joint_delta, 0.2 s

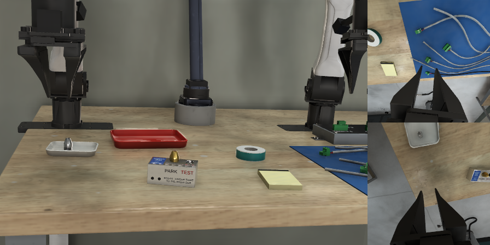R joints 0 26 72 83 90 4, 399 -296 127, -1 1 -100, 6 100 1, 26. L joints 18 13 85 76 93 2, 361 209 139, 12 2 -99, 28 96 5, 27. Camera 1105 -252 226, -96 20 -20, 19 98 5

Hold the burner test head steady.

L622477517482547530500
